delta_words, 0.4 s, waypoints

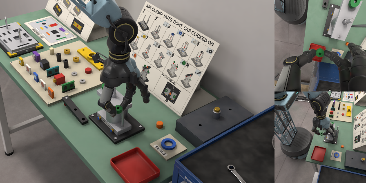R -28 794 989, 0 100 0, 68 0 74, 21, tips 0 -24 175, 30 95 176, 0 20 177, -30 95 176. Base. Camera 981, 2 60 80, 100 -4 0

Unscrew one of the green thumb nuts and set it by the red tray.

R left 2 down 106 near 10 cw 21 close 14t500516494i500501500m500473488r500501500 B500500500
